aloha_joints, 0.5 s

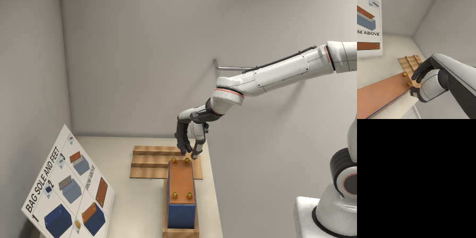R joints 3 -7 124 -51 47 55, 548 -99 167, 1 0 -100, 70 -71 1, 22, tips 22 44 176, 33 87 177, 9 87 177, -14 58 93, -30 56 83. Torso joints 435. Base. Camera 431 1058 862, 12 -89 -45, -99 -16 4
[0.049, -0.130, 2.166, -0.897, 0.827, 0.968, 0.16, 0.022, 0.044, 0.176, 0.033, 0.087, 0.177, 0.009, 0.087, 0.177, -0.014, 0.058, 0.093, -0.030, 0.056, 0.083, 0.435, 0.000, 0.000, 0.000]

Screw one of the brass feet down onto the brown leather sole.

[0.033, -0.081, 2.187, -0.941, 0.777, 1.069, 0.08, 0.021, 0.049, 0.177, 0.033, 0.080, 0.178, 0.009, 0.080, 0.178, -0.014, 0.057, 0.094, -0.030, 0.056, 0.085, 0.435, 0.000, 0.000, 0.000]
